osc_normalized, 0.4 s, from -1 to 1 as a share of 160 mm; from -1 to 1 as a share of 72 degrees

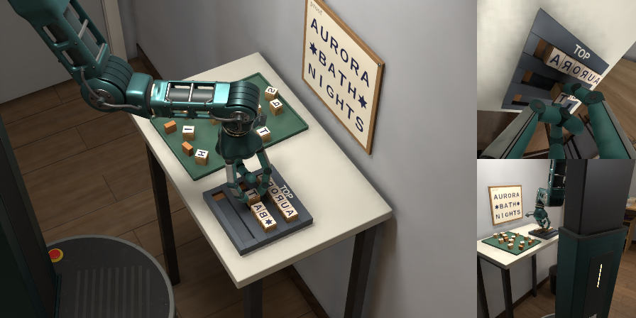R 471 -115 57, 15 -34 -93, 37 -85 37, 32, tips 0 29 107, 19 11 156, -19 11 156. Base. Camera 391 -1190 1357, 4 67 -74, 100 -8 -2

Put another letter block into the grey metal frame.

[0.001, -0.001, -0.008, 0.000, 0.000, 0.000, 0.77, 0.000, 0.000, 0.000, 0.000, 0.000, 0.000, 0.000, 0.000, 0.000, 0.000, 0.000, 0.000]
